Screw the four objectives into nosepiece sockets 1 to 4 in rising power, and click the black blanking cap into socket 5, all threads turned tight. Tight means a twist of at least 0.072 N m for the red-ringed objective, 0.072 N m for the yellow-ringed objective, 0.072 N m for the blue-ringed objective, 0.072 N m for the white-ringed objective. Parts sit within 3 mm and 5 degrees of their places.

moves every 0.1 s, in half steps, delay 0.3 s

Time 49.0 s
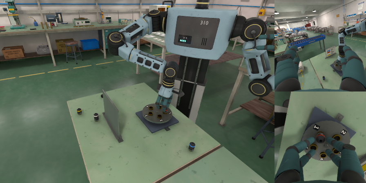C532 R542629427492600503456500410028t519478631i519522632m481522631r481478631e479551453 L618532380400507497498516599112t519566631i519434631m481434631r481566631e660591423

R505502491500410500500
R502500497500454500500
hold
hold
hold
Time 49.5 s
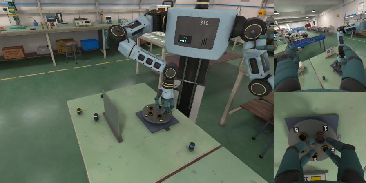C532 R542631423493600496550500413028t519478631i519522632m481522631r481478631e480544448 L618532380400507497498516599112t519566631i519434631m481434631r481566631e660591423

R498500503500508500500t499505500i500494499m500495500r500505500
R499500504500520500500
R497500510500560500500i500494500r500505500
R495500516500600500500t500499500i500499500m500495500r500505500
R496500522500628500500t500503499i500495499m500496499r500504499
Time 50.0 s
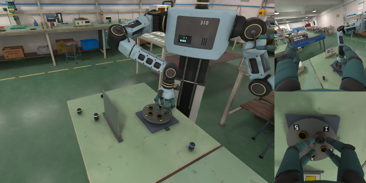C532 R542631423493600496553500415024t519481631i519520631m481520631r481480631e480543448 L618532380400507497498516599112t519566631i519434631m481434631r481566631e660591423

R500500523500638500500t500509497i500487495m500489496r500511496
R504500524499640502500t500514495i500480491m500483492r500517492
R509500522499642502500t500514495i500478490m500484492r500516492
R513498520500642500500t500514494i500477490m500488494r500512494
R515498517500642500500t500514495m500491496
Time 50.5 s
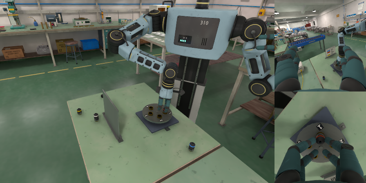C532 R542631426492600502475500403019t518483631i519518631m481511629r481489629e479549451 L618532380400507497498516599112t519566631i519434631m481434631r481566631e660591423

R517498513500640500500i500478491
R518500509500640500500
R521500506500640500500
R520500500500640500500
R518498496500642500500
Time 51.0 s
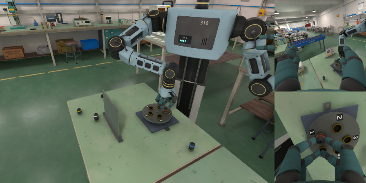C532 R545631429498600509403500477018t518484630i519518631m481506627r481495627e479559457 L618532380400507497498516599112t519566631i519434631m481434631r481566631e660591423

R518498493500642500500
R516498489498642499500
R513500487497640500500
R507500485499640502500e512530524
R505498484500640500500
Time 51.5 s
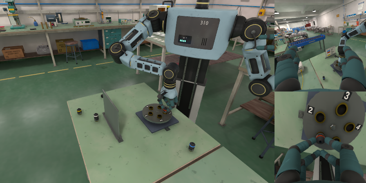C532 R549631428506600506434499576018t518484631i519518631m481506627r481495627e480567463 L618532380400507497498516599112t519566631i519434631m481434631r481566631e660591423

R501498483500642500500
R495498484498642499500
R491498485498642499500
R489498489498638499500
R489500491500626500500
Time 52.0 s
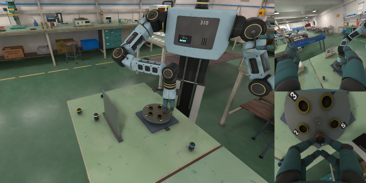C532 R550631424508600499525499597018t518483631i519517631m481506627r481495627e483574469 L618532380400507497498516599112t519566631i519434631m481434631r481566631e660591423

R489498494499610502500
R490498497499592502500
R491498498499574502500
R496498499500546500500
hold
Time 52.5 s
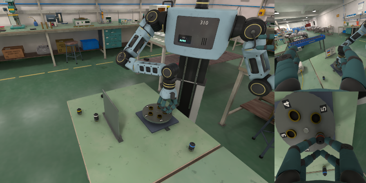C532 R547631421502600492597500523018t518483631i519517631m481506627r481495627e488582476 L617532380400507497498516599112t519566631i519434631m481434631r481566631e660591423

R500498500498506499500
hold
hold
Rt501511496i500483493m500493497r500507497
R501494498t500504499i500494498m500498499r500502499
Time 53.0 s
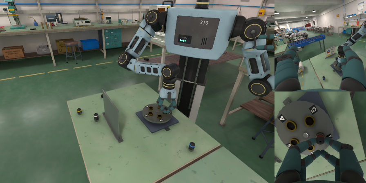C532 R546631421500600492600500497018t517483631i519517631m481506627r481495627e491585478 L617532380400507497498516599112t519566631i519434631m481434631r481566631e660591423

R501484498t500499500i500501500m500501500r500499500
R499474502t500497500i500503500m500503500r500497500
R486464512500502503500t500495500i500505500m500505500r500495500
R466462524502504504500t501490500i500510500m500516502r500484502
R438470538501506506500m500517503r500483503
R413482551501508508500m500515503r500485503
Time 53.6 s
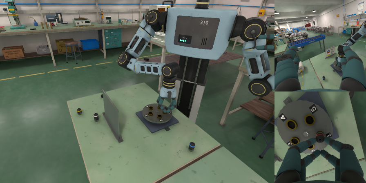C532 R546629421500600491600499497020t517482631i519518631m481508627r481493627e491584478 L618532380400507497498516599112t519566631i519434631m481434631r481566631e660591423

R392496561503512510500r500491502
R380504567501514511500m500505501r500495501
R375510568500516513500
R373512566500516513500r500498500
R373516564499516514500
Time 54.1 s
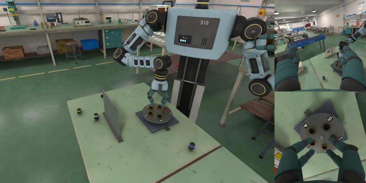C532 R531623429495600492600504492039t518472631i519528631m481525630r481475630e481579487 L618532380400507497498516599112t519566631i519434631m481434631r481566631e660591423

R372518561499518514500
R370520557496520515500
R370522554496520515500
R371522549493522515500
R369524545491522515500
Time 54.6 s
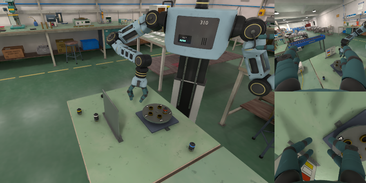C532 R503626443485599493597513479040t518472631i519528631m481527631r481472631e469560510 L617532380400507497498516599112t519566631i519434631m481434631r481566631e660591423

R368522540488524516500
R365522535485526516500
R365520525481528515500
R363518513476530514500
R364512493472532514500
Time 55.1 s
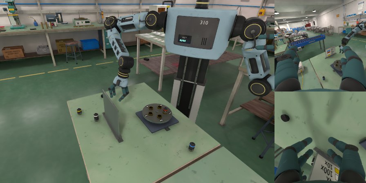C532 R473632453473596491590521462040t518472631i519528631m481528631r481472631e466540520 L617532380400507497498516599112t519566631i519434631m481434631r481566631e660591423

R370506473465534513500
R383492442459534511500
R400480420455530509500
R424472411458524505500
R445470414465518503500
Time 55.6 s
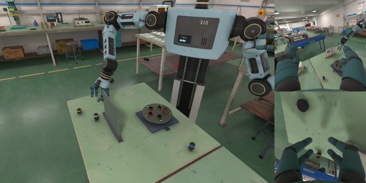C532 R442635454461590482576521439040t518472631i519528631m481528631r481472631e466535522 L617532380400507497498516599112t519566631i519434631m481434631r481566631e660591423

R463476431474510500500
R473484449483506499500e497522480
R482494471490502500500
R488498486
R492502497
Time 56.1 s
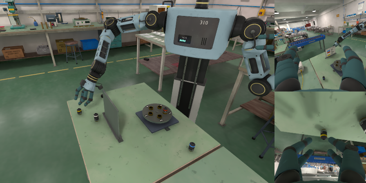C532 R425630437453581465563503423040t518472631i519528631m481528631r481472631e466544518 L617532380400507497498516599112t519566631i519434631m481434631r481566631e660591423

hold
hold
hold
hold
hold
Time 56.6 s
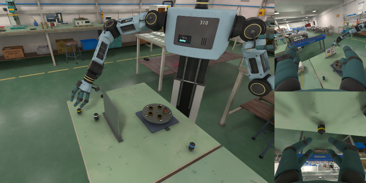C532 R422630433453580462563500422040t518472631i519528631m481528631r481472631e466545516 L617532380400507497498516599112t519566631i519434631m481434631r481566631e660591423

R503498500
R506498499
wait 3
R498514496t500503500i500496500m500497500r500503500
R495530491t500503499i500494499m500495499r500505499
R494544488t500503500i500497500m500497500r500503500
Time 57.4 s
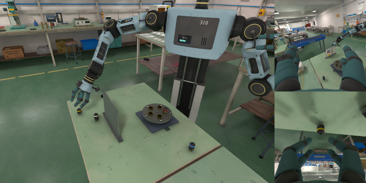C532 R422630432453580462563500422040t518472631i519528631m481528631r481472631e466546516 L617532380400507497498516599112t519566631i519434631m481434631r481566631e660591423

R496544492t500504499i500495498m500495499r500505499
R498534496t500499500i500500501m500501500r500499500
R500520500t500503499i500493498m500494499r500506499
Rt500499501i500502501m500502501r500499501
hold
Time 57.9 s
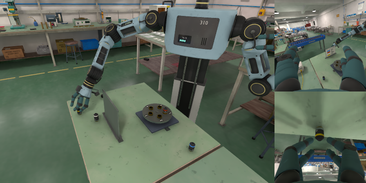C532 R421638430453580462563500422031t518476630i519523630m481523630r481476630e466551513 L617532380400507497498516599112t519566631i519434631m481434631r481566631e660591423

Rm500503501
hold
hold
Rt500511500i500495500m500490500r500505500
Ri500490500
R502498504t500506500i500495500m500495500r500505500
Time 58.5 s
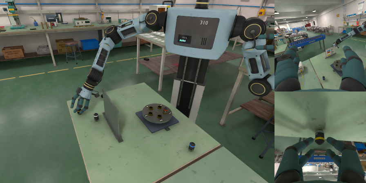C532 R421639430453580462563500422033t518475631i519524631m481524631r481476631e467553512 L617532380400507497498516599112t519566631i519434631m481434631r481566631e660591423

Rt500501500i500499500m500496500r500505500
Rr500505500
R502498501t501503499i500497499m500499500r500501500
Rt501507498i500490497m500494498r500505498
Rt500510496i500484495m500488495r500511496
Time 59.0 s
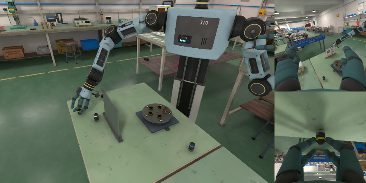C532 R421639431453580462563500422022t518483632i519520632m481516631r481481631e467553512 L617532380400507497498516599112t519566631i519434631m481434631r481566631e660591423

Rt500512495i500481493m500485493r500514494
Rm500489495
Ri500481493m500493497
Rt500511496
hold
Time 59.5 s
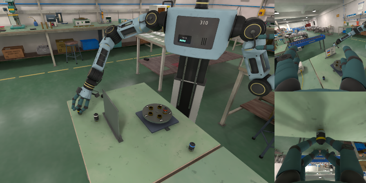C532 R421639431453580462563500422019t519485631i519519631m481506628r481492628e467553512 L617532380400507497498516599112t519566631i519434631m481434631r481566631e660591423

hold
R502488501
R503476500
R509458492501494498500
R516440482504488495500
R529422469506478492500
R538406461509472492500
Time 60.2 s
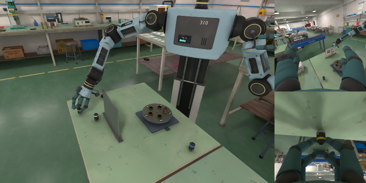C532 R421637430453580462563500422018t519485631i519519631m481505627r481493627e467552513 L617532380400507497498516599112t519566631i519434631m481434631r481566631e660591423

R549396452510464490500
R559390450510458490500
R569388450512452491500
R577390453510450493500
R587396456509446495500
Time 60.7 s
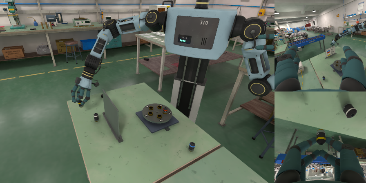C532 R429619422465584459576500435018t519485631i519519631m481505627r481493627e465544514 L617532380400507497498516599112t519566631i519434631m481434631r481566631e660591423

R596402458506444495500
R608414462504440498500
R617428469503438500500
R630446476500438500500i501481493
R636464484497438498500i501481493
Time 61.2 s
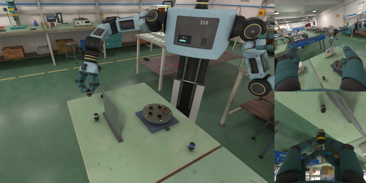C532 R447596412486589456595500470018t519485631i519519631m481505627r481493627e464540513 L617532380400507497498516599112t519566631i519434631m481434631r481566631e660591423

R640484492494438498500i501481493
R642504499492440497500i501481493
R643522504492444497500i501481493e500516487
R641536507491448495500i502481493
R637548512491452495500i502481493
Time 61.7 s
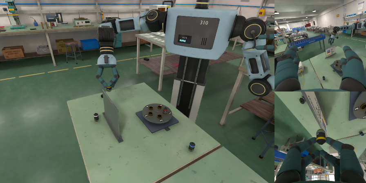C532 R476587408507588453599500516018t519485631i519519631m481505627r481493627e463541510 L617532380400507497498516599112t519566631i519434631m481434631r481566631e660591423

R633560514490454493500i502481493
R629568516490458493500i502480493
R625574518490462493500i502480493
R622578518492464494500i502481493
R615582518494466495500i502481493
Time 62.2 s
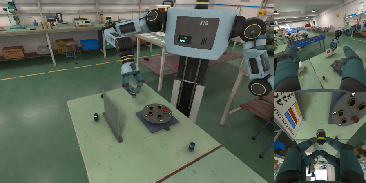C532 R507597409528584454586500551018t519485631i519519631m481505627r481493627e464547507 L617532380400507497498516599112t519566631i519434631m481434631r481566631e660591423

R602578515495472494500i502481493
R585572515496478495500i502481493
R563558510498486496500i502481493
R542546507497490498500i502480493
R522532504i502480493
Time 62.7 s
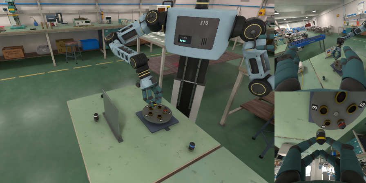C532 R532614413543580459570500571018t519485631i519519631m481505627r481493627e468561501 L617532380400507497498516599112t519566631i519434631m481434631r481566631e660591423

R509520505i502480493
Ri502480492
Ri502480492
R499500502i502480492
Ri502480492
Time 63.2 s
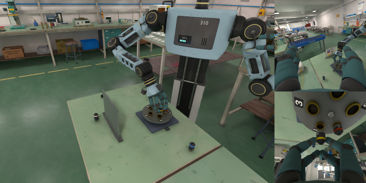C532 R539623414546579460566500575018t519485631i519519632m481505627r481493627e472568499 L617532380400507497498516599112t519566631i519434631m481434631r481566631e660591423

Ri502480492
Ri503480492
Ri503480492
Ri503480492
R498498503i503480492
Ri503480492
Ri503480492
Ri503480492
Ri503480492
Ri503480492
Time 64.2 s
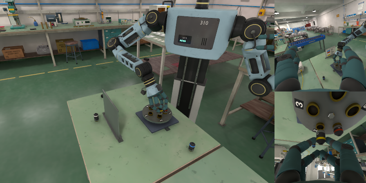C532 R539623414546579460566500575018t519485631i519519632m481505627r481493627e472568499 L617532380400507497498516599112t519566631i519434631m481434631r481566631e660591423

Ri503480492
Rt499510497i503480492
Ri503480492
Ri503480492
Rt500512496i503481492
Ri503481492
Ri503481492
Ri503481493
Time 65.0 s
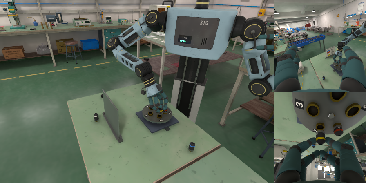C532 R539623414546579460566500575018t518484631i519518631m481505627r481493627e472568499 L617532380400507497498516599112t519566631i519434631m481434631r481566631e660591423

Ri503481493
R502500501i503481493
Ri503481492m500495498
Rt500511496i503481492
Ri503482492r500505498
Ri503482493
Ri503482493
Ri503482493
R499504502502500501500i503482493
R498512503i503482493
R498516503i503482493
R498516503i503482493
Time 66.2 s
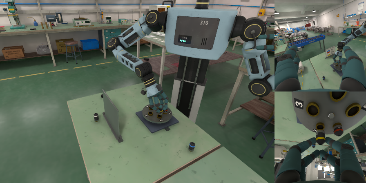C532 R539623414546579460566500575018t518484631i519518631m481505627r481492628e472568499 L617532380400507497498516599112t519566631i519434631m481434631r481566631e660591423

R499512502i503482493
R500510503i503482493
R500506503502504501500i503482493
R500502503502512501500i503482493
R499500502500522500500i503482493
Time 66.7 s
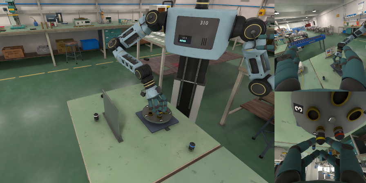C532 R539627414546580461566499575018t518484631i519518631m481505627r481492628e473569499 L617532380400507497498516599112t519566631i519434631m481434631r481566631e660591423

R499500502499534502500i503482493m500496498e509510515
R499500502500540500500i503483493r500505498
R497498500500540500500t501511496i502483493
R497498500498534499500i502483493
R499498502498524499500i502483493
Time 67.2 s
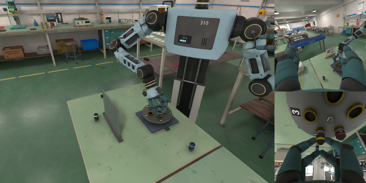C532 R539627413539580455576500565018t518484632i519518631m481505627r481492628e474571500 L618532380400507497498516599112t519566631i519434631m481434631r481566631e660591423

Ri502482493
Ri502482493m500495498
Rt500512496i502482493
Ri502482493
Ri502482493
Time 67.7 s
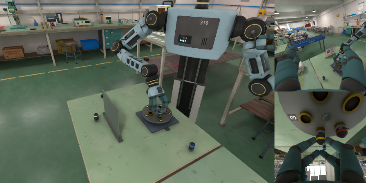C532 R538627413530580447587499548018t518484631i519518631m481505627r481492628e477574503 L618532380400507497498516599112t519566631i519434631m481434631r481566631e660591423

R500500503t500511496i502482493m500496498
Ri502483493r500504498
Rt500510496i502483493m500497498
Ri502484493
R500502503i502483494
Rt500511496i502482493m500495498r500505498
Rt500512496i502482493r500506498
Ri502482493
R500500503i502482493
Rt500509497i502486495m500496498r500504498
Rt500503499i501495499m500498499r500501499
R500500503502496501500t500499500i500501500m500501500r500499500
R500500503505482504500t500497500i500503500m500503500r500497500
R503498502508464506500t500495500i500505500m500505500r500495500
R505496504510440510500t501491499i500510499m500514502r500488501
